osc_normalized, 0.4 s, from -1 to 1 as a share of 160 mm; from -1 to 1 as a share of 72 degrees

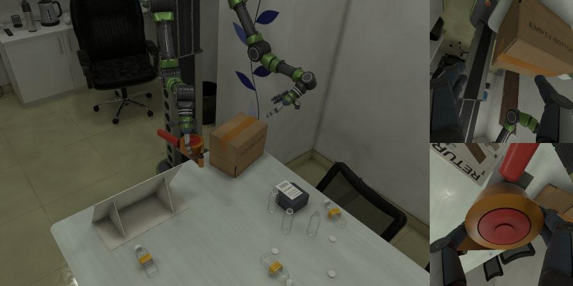R 621 -399 1095, 13 13 -98, -73 68 -1, 99, tips 0 -55 145, 12 61 146, -12 60 147. L 556 152 1059, -61 -37 -71, 58 -81 -7, 119, tips 0 68 146, 12 -68 147, -12 -67 147. Base. Camera 1712 -1088 2131, -63 47 -62, 58 81 2

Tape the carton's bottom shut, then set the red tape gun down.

[0.002, -0.004, -0.003, 0.002, 0.001, 0.007, -0.32, 0.000, 0.000, 0.000, 0.000, 0.000, 0.000, 0.000, 0.000, 0.000, 0.002, -0.004, -0.001, 0.000, 0.000, 0.000, -0.88, 0.000, 0.000, 0.000, 0.000, 0.000, 0.000, 0.000, 0.000, 0.000, 0.027, -0.405, 0.163]
